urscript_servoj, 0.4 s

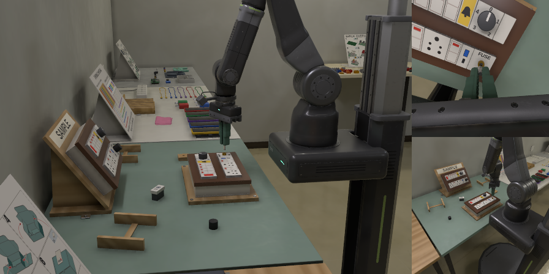R joints 2 33 127 -1 19 -29, 326 -75 115, 0 -1 -100, 47 -88 1, 6. Torso joints 506. Base. Camera 551 1292 544, -11 -95 -29, -99 12 -1
servoj([0.0335, 0.5782, 2.2238, -0.0201, 0.3367, -0.5068])
rq_move(242)
set_torso([0.506])
set_base([0.000, 0.000, 0.0000])

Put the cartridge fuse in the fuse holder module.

servoj([0.0383, 0.5810, 2.2167, -0.0088, 0.3422, -0.5167])
rq_move(240)
set_base([0.000, 0.000, 0.0001])
